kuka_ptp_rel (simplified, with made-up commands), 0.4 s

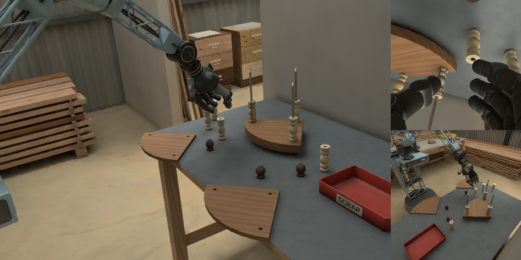R joints -17 47 -10 85 15 15 -107, 968 152 169, 56 6 -83, -24 97 -9, 42, tips 0 -34 175, 30 31 178, 0 31 178, -30 31 178. Torso joints 474. Base. Camera 110 -1014 684, 49 78 -39, 82 -57 -10

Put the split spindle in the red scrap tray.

PTP_REL {A1 1.70, A2 3.03, A3 -0.88, A4 -8.27, A5 1.47, A6 9.02, A7 4.23}
